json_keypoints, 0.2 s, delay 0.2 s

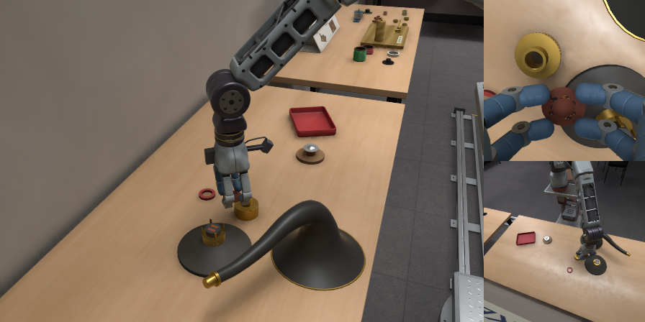R 789 382 78, 0 -1 -100, -59 81 0, 22, tips 18 -20 131, 18 18 130, -18 17 130, -18 -18 130. Camera 477 1095 677, 31 -78 -54, -93 -36 -2
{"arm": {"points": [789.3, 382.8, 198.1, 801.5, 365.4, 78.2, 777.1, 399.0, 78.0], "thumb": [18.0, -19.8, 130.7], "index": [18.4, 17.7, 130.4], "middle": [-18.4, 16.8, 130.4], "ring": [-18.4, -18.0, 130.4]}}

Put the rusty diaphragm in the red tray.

{"arm": {"points": [779.2, 282.2, 191.6, 786.7, 270.4, 71.7, 771.1, 291.9, 71.6], "thumb": [18.0, -16.5, 129.1], "index": [18.4, 11.5, 127.8], "middle": [-18.4, 10.8, 127.7], "ring": [-18.4, -11.5, 127.7]}}
